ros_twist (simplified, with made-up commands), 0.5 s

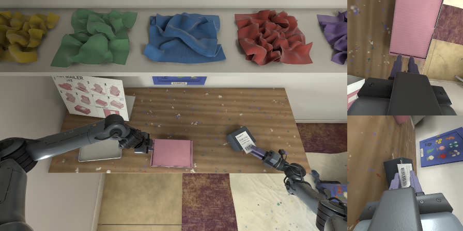R 338 -454 87, 58 76 -31, 30 15 94, 27. L 341 121 166, -1 -27 -96, -100 2 0, 20. Base. Camera 216 0 937, 36 0 -93, 0 -100 0

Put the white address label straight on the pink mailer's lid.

right_twist: {linear: {x: 0.000, y: 0.001, z: 0.000}, angular: {x: 0.00, y: 0.00, z: 0.00}}
right_gripper: {position: 0.000}
left_twist: {linear: {x: 0.000, y: 0.000, z: 0.000}, angular: {x: 0.00, y: 0.00, z: 0.00}}
left_gripper: {position: 0.020}
cmd_vel: {linear: {x: 0.000, y: 0.000}, angular: {z: 0.000}}
